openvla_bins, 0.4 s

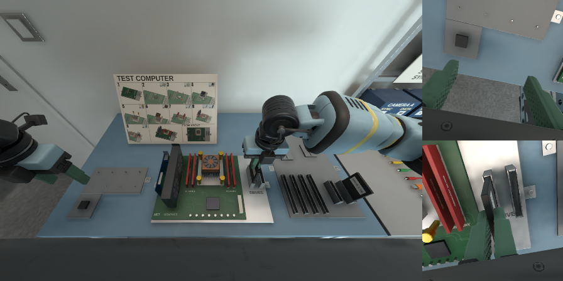R 148 81 469, 0 64 77, 100 0 0, 6. L -375 101 366, 1 64 77, 100 0 -1, 78. Base. Head 0 50. Camera 523, 0 -64 -77

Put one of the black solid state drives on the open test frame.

128 135 136 128 128 128 0 128 128 128 128 128 128 181 128 128 128 128 128
